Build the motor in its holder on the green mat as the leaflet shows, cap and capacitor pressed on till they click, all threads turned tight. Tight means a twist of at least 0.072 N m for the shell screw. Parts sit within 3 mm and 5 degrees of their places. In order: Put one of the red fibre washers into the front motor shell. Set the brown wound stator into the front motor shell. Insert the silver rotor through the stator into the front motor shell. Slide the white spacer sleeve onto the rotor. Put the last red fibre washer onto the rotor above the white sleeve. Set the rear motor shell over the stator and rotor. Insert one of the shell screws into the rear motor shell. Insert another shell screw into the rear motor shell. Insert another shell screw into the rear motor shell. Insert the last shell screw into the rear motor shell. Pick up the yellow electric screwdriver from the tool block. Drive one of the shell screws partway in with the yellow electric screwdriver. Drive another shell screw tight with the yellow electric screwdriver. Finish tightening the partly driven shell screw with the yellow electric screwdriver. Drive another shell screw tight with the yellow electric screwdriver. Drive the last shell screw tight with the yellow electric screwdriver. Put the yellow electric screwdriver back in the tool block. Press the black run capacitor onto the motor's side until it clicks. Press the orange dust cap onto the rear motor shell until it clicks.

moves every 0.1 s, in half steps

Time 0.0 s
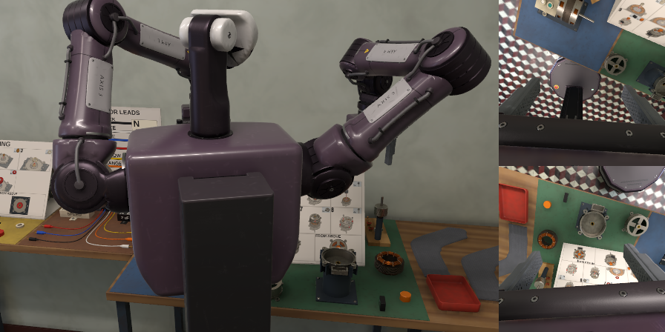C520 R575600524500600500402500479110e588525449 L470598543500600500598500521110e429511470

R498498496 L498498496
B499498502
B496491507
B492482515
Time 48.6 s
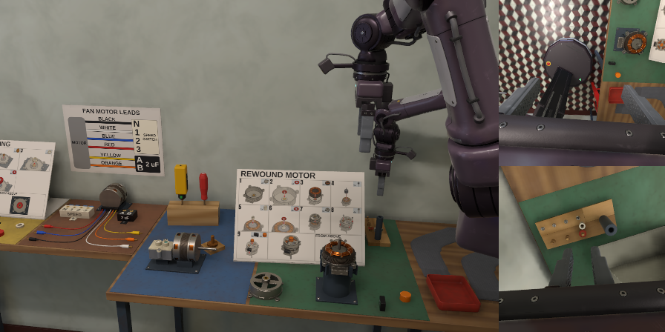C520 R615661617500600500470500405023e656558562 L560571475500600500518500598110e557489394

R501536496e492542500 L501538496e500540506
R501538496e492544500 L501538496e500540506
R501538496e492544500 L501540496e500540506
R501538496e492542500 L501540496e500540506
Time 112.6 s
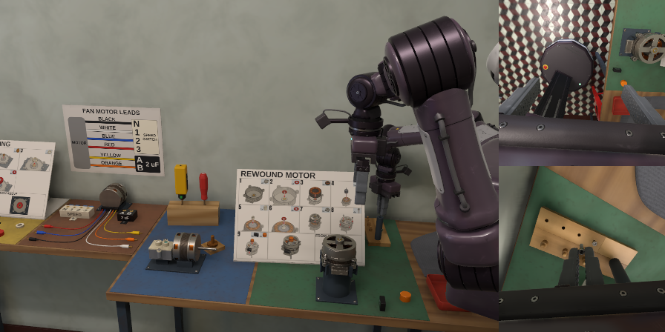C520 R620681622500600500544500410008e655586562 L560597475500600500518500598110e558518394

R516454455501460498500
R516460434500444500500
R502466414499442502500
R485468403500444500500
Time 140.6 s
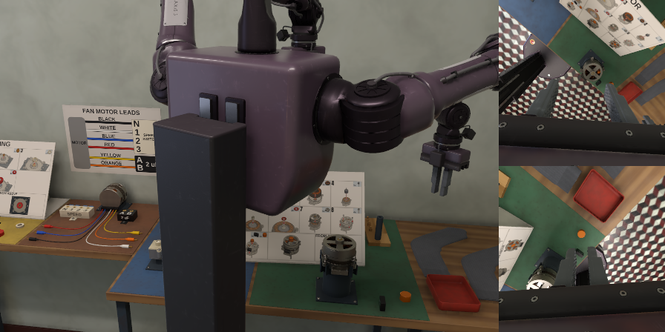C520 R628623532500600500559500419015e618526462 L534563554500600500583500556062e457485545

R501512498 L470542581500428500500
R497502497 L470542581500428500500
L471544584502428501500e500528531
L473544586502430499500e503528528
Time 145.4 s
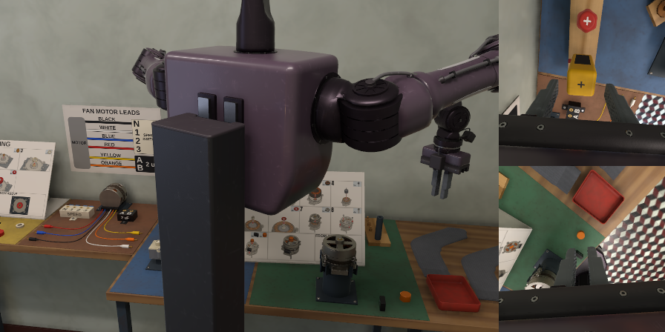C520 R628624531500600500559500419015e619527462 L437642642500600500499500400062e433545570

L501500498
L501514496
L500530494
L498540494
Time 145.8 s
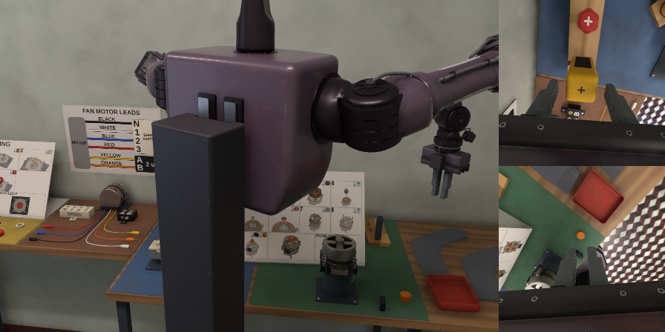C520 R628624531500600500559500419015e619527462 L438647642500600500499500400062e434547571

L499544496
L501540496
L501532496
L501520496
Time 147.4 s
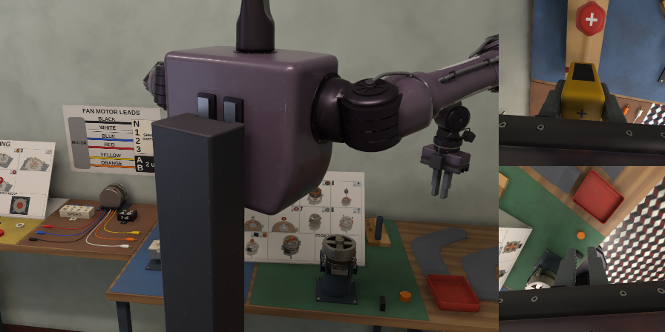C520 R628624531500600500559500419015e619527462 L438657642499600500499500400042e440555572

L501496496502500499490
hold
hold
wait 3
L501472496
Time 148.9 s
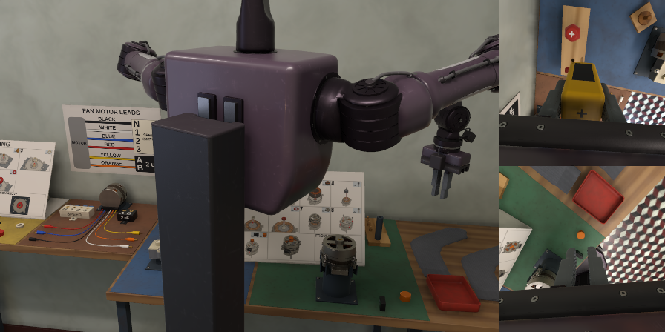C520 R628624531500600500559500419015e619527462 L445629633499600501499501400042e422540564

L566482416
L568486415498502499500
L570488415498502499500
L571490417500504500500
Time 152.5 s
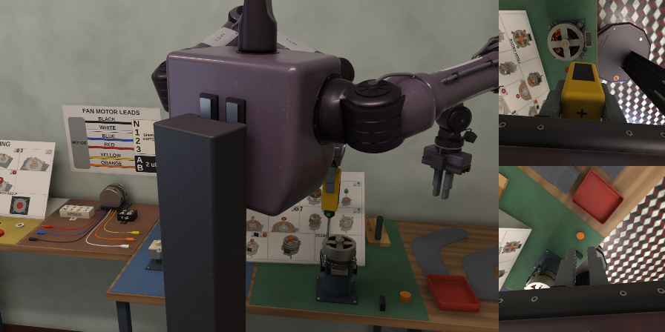C520 R629624531500600500559500419015e619527462 L554616523500600500471500404042e496517560

hold
hold
hold
L498514499
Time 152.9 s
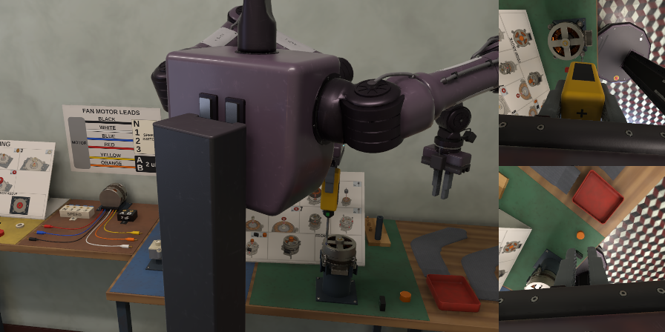C520 R629624531500600500559500419015e619527462 L554616523500600500471500404042e496517560

L496530501
L496530501498500501500
L496524501
L496516499
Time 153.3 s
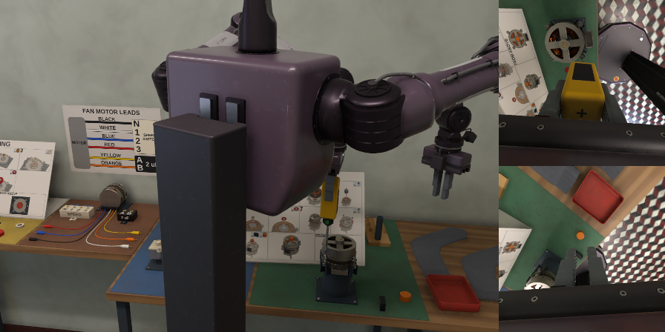C520 R629624531500600500559500419015e619527462 L554622524500600500471499404042e498521561

L495510497
L497506497
L496506499
L496506499
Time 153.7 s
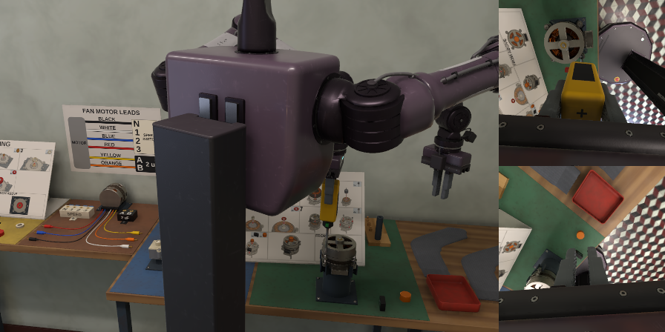C520 R629624531500600500559500419015e619527462 L554624524500600500472500404042e499522561

hold
hold
hold
L496506499
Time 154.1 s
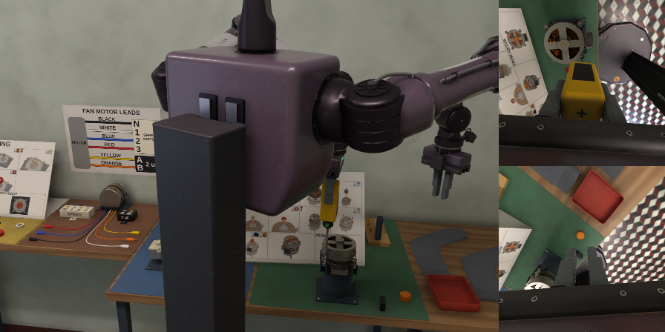C520 R629624531500600500559500419015e619527462 L554624524500600500472500404042e499522561

hold
hold
hold
L496506499
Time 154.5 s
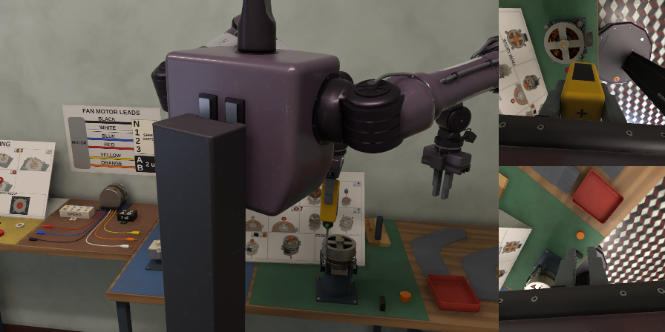C520 R629624531500600500559500419015e619527462 L554624524500600500472500404042e499522561

hold
hold
hold
L496506499
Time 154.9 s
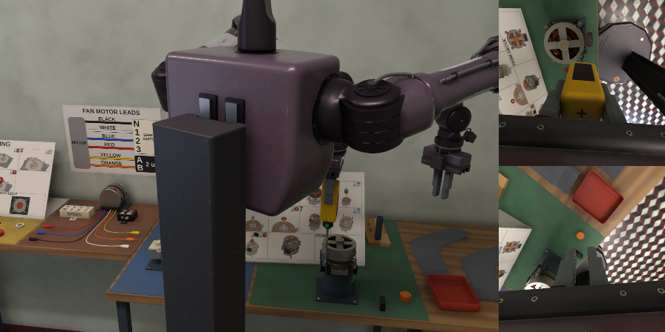C520 R629624531500600500559500419015e619527462 L554624524500600500472500404042e499522561

hold
hold
hold
L496506499
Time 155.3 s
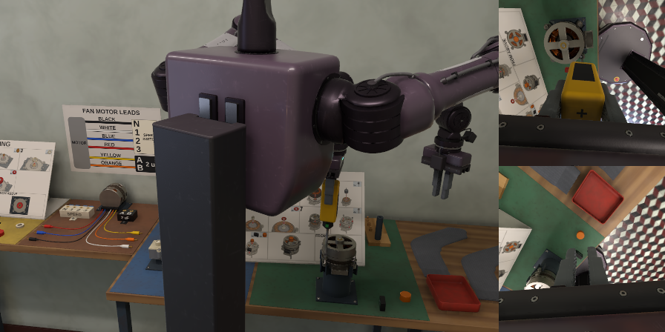C520 R629624531500600500559500419015e619527462 L554624524500600500472500404042e499522561

hold
hold
hold
hold
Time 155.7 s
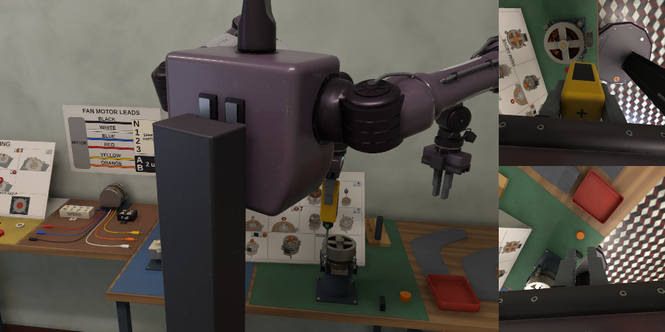C520 R629624531500600500559500419015e619527462 L554624524500600500472500404042e499523561

L496500499
L495482497
L498458499e490474494
L511434510e487460491
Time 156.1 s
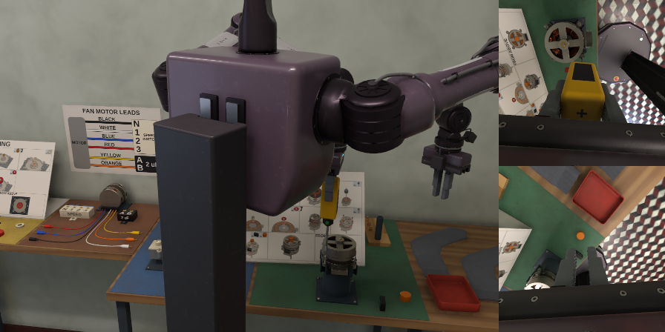C520 R629625531500600500559500419015e619527462 L554620524500600500471499404042e497520561

L527426522
L550450540
L571484556
L577506562
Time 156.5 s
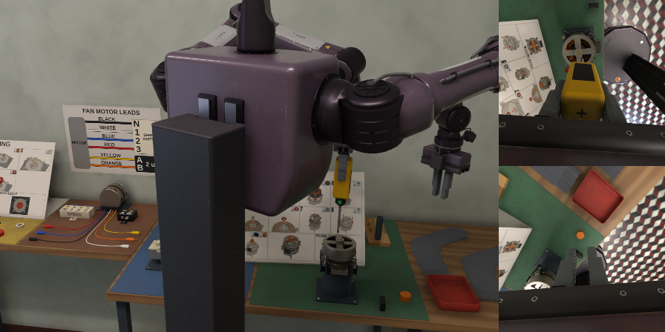C520 R629624531500600500559500419015e619527462 L565610532499600499471499404042e500516558

L571516556502502499500e547516473
L540528535e535520482
L511532511501500498500e519522495
L496520499e508514500
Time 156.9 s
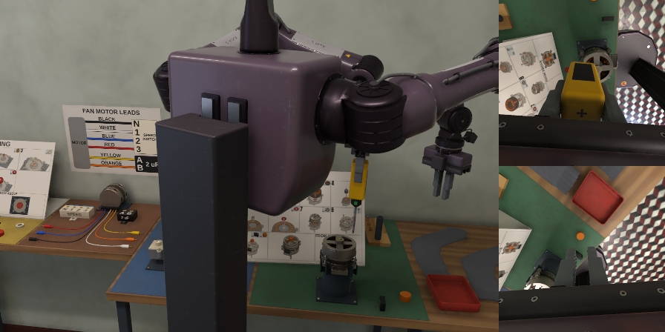C520 R629625531500600500559500419015e619527462 L576616541499600500471500404042e506520554

L491504498
hold
hold
L500514500
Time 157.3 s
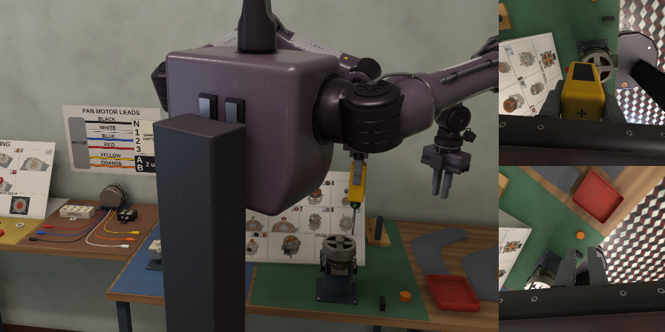C520 R629624531500600500559500419015e619527462 L575617541500600500471500404042e506520554

L500530500
L498528501
L496516499
L493510498
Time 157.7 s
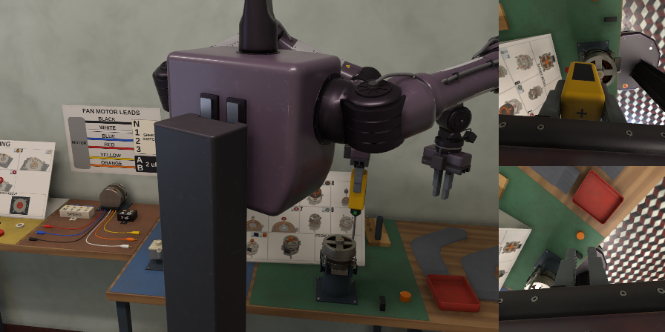C520 R629625531500600500559500419015e619527462 L576623541500600500471500404042e508523555

L493510498
hold
L498508501
hold
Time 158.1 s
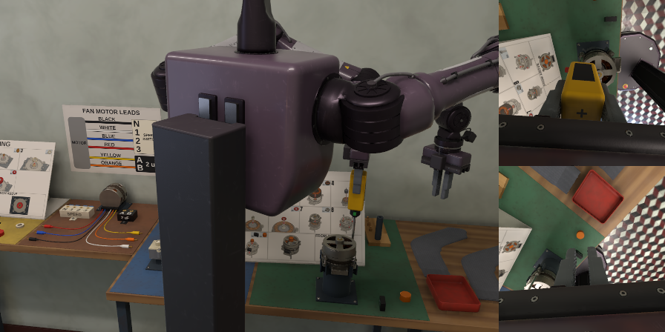C520 R629624531500600500559500419015e619527462 L575624541500600500471500404042e508524555

hold
L496510499
hold
hold
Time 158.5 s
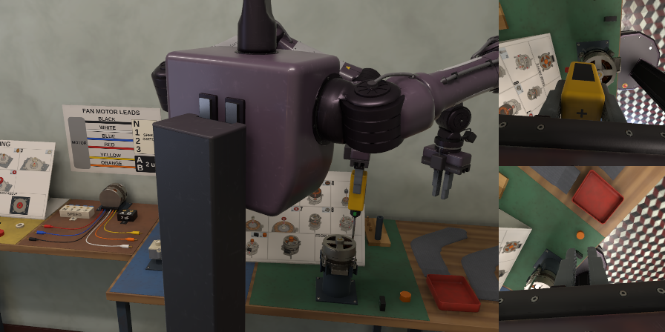C520 R629624531500600500559500419015e619527462 L576624541499600500471500404042e508524555

hold
hold
hold
L496510499
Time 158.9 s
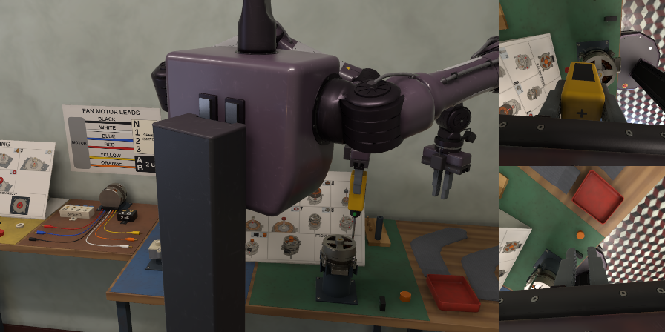C520 R629624531500600500559500419015e619527462 L576624541499600500471500404042e508524555

hold
hold
hold
hold
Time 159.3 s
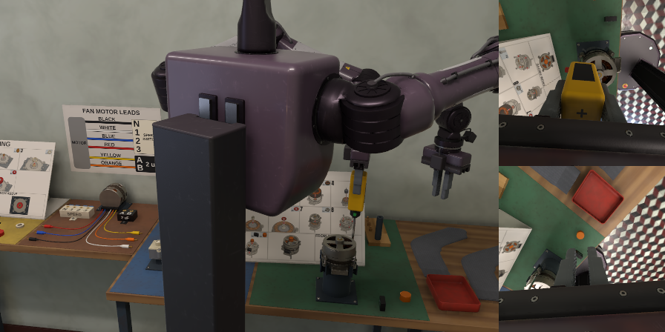C520 R629624531500600500559500419015e619527462 L576624541499600500471500404042e508524555

hold
L496510499
hold
hold
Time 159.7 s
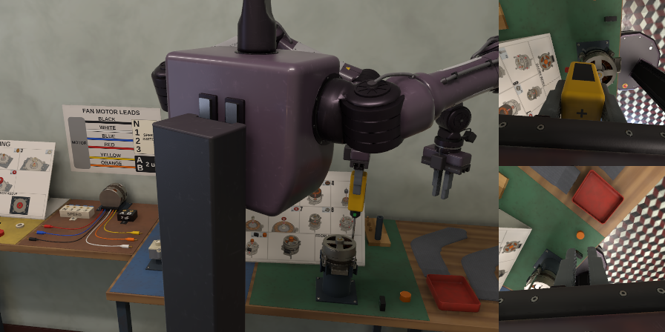C520 R629624531500600500559500419015e619527462 L576624541499600500471500404042e508524555

hold
hold
hold
L496510499
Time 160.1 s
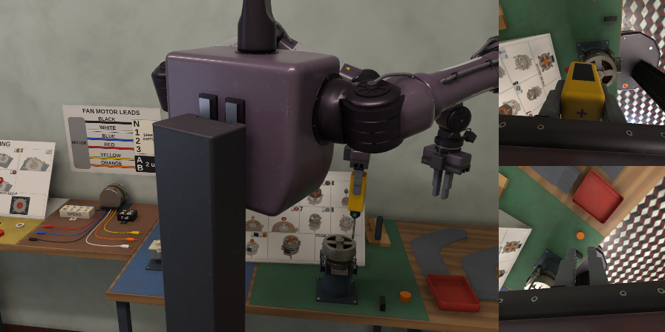C520 R629624531500600500559500419015e619527462 L576624541499600500471500404042e508525555

hold
hold
hold
hold
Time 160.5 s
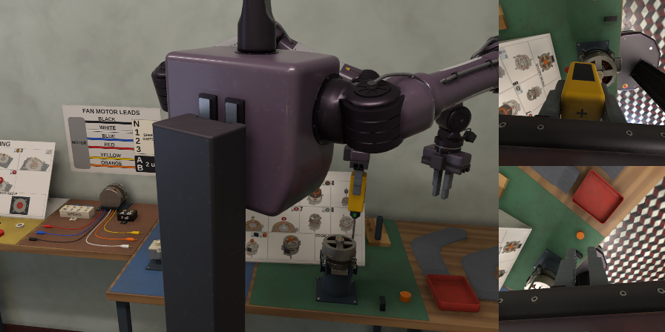C520 R629624531500600500559500419015e619527462 L575625541499600500471500404042e508525555

hold
hold
hold
hold
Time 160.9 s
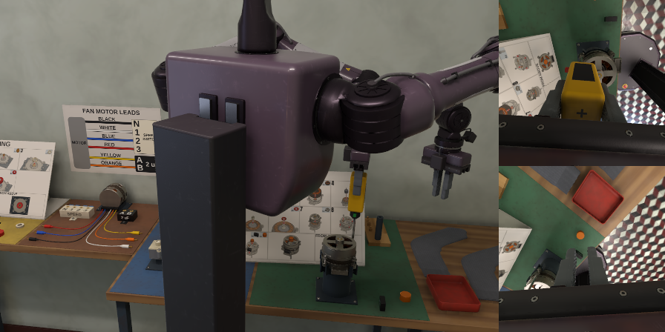C520 R629624531500600500559500419015e619527462 L576625541500600500471500404042e508525555

hold
hold
hold
hold
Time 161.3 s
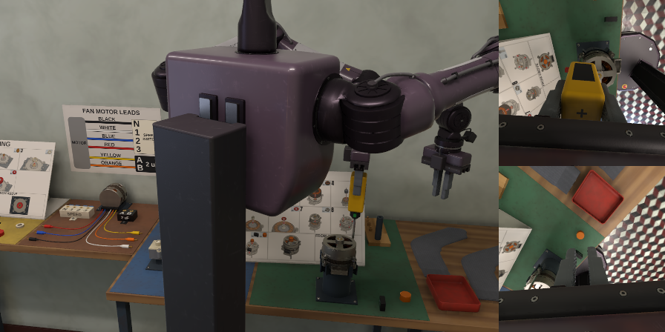C520 R629624531500600500559500419015e619527462 L576625541499600500472500404042e509525555

hold
hold
hold
hold
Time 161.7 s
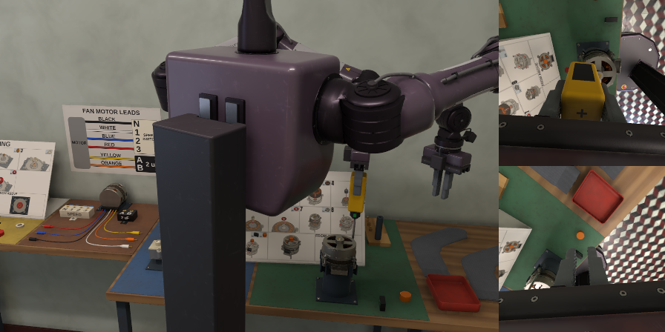C520 R629624531500600500559500419015e619527462 L576625541500600500473500404042e508525555

hold
hold
hold
L496504499500498500500
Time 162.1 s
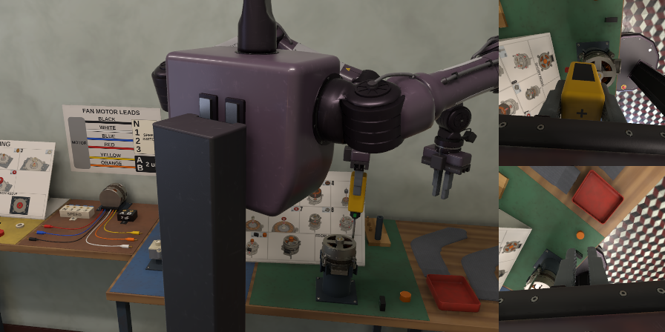C520 R629624531500600500559500419015e619527462 L576625541500600500473500404042e508525555

L496502499500488500500
L496500499502484499500
L496498499502484499500
hold
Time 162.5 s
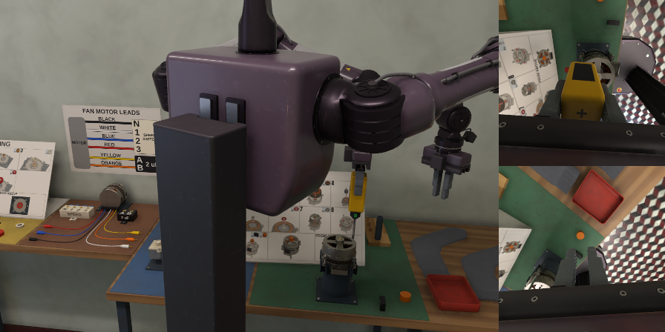C520 R629624531500600500559500419015e619527462 L576625541499600500483500401042e508526555

hold
hold
L496474499
L493448498e491470496
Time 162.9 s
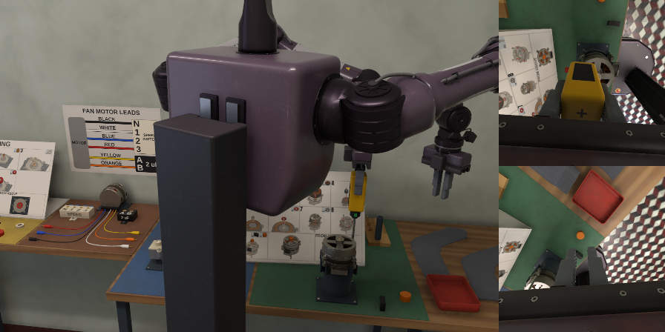C520 R629624531500600500559500419015e619527462 L576623541500600500484500401042e508525555

L480432489500502500500e484458496
L464430472500506500500e472458503
L440454454500510500500e462472514
L420484443500512500500e462486521
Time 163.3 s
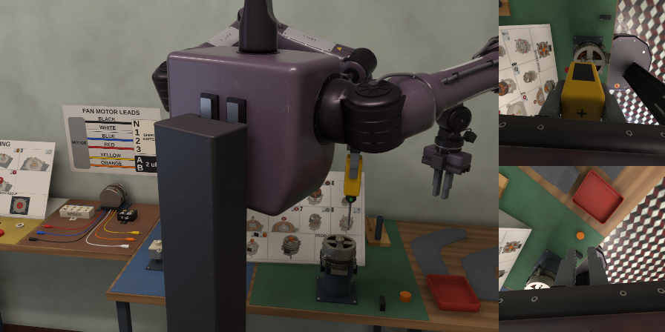C520 R629624531500600500559500419015e619527462 L568610535500600501480501402042e501516557

L417504439498514501500e468498521
L427516445498514501500e477504516
L453530465
L482534486500502500500
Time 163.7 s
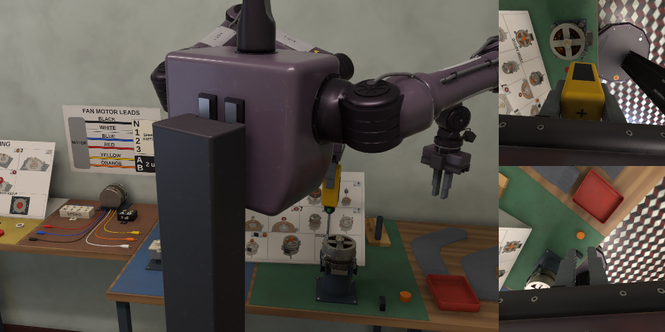C520 R628624531500600500559500419015e619527462 L554614524500600500471500404042e496517561

L495522495
hold
hold
hold
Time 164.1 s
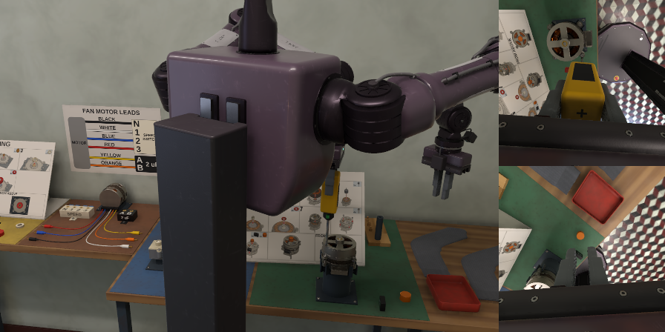C520 R629625531500600500559500419015e619527462 L554617524500600500471500404042e497519561

L496496499
hold
L498506501
L498522501
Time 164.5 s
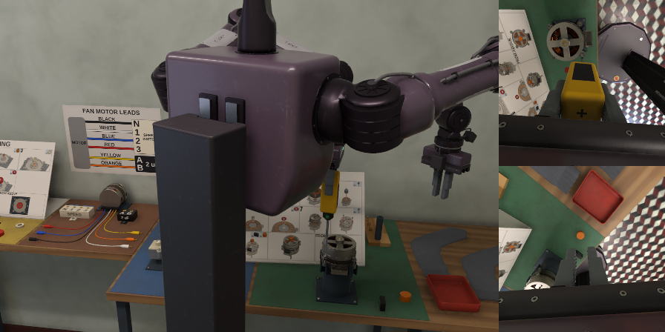C520 R629624531500600500559500419015e619527462 L553618524500600500471500404042e497519561

L496528501
L496524501
L496516499
L498512499
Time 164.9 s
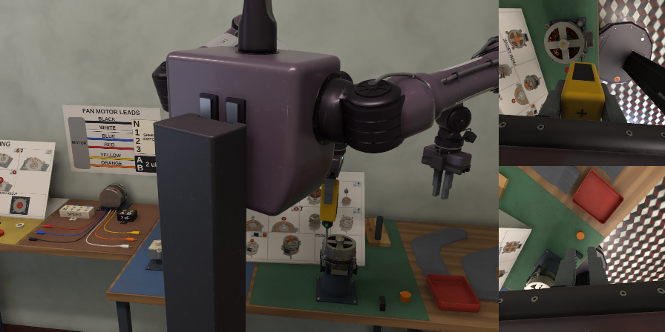C520 R629624531500600500559500419015e619527462 L553624524500600500471500404042e498523562

L498508499
L496508499
hold
L496510501
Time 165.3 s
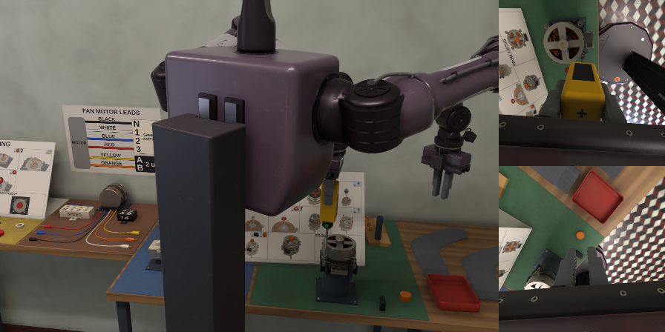C520 R629624531500600500559500419015e619527462 L553624524500600500471500404042e499523561

hold
hold
hold
hold
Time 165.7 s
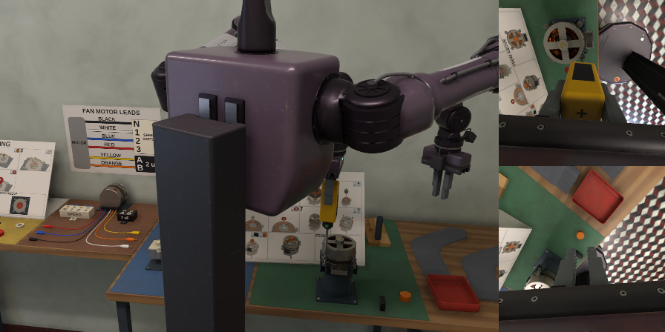C520 R629624531500600500559500419015e619527462 L554624524500600500471500404042e499523561

hold
hold
hold
hold
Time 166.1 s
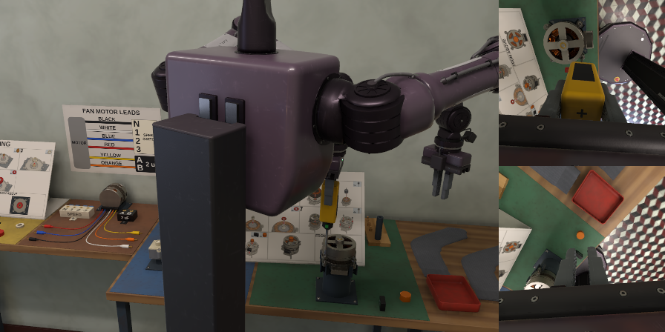C520 R629624531500600500559500419015e619527462 L554625524500600500471500404042e499523562

hold
hold
hold
hold
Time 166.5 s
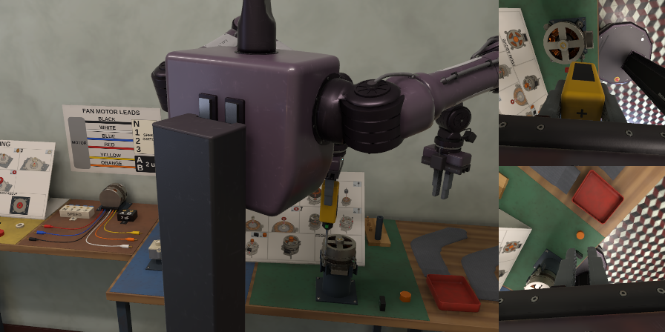C520 R629624531500600500559500419015e619527462 L554625524500600500471500404042e499523562

hold
hold
hold
hold
